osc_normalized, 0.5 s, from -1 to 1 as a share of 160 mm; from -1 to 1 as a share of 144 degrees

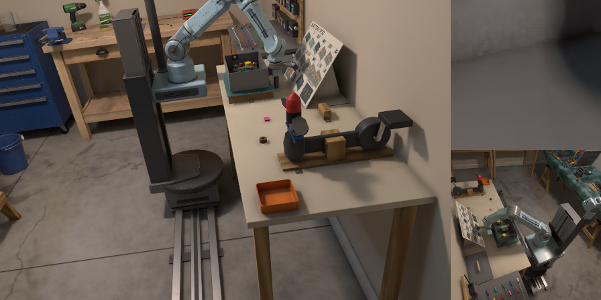R 530 -264 838, 0 0 -100, -1 100 0, 15. Base. Camera 220 -1947 1539, 1 85 -52, 99 -8 -11

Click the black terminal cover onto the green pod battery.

[0.000, 0.000, 0.125, 0.000, 0.000, 0.000, 1.00, 0.000, 0.000, 0.000]
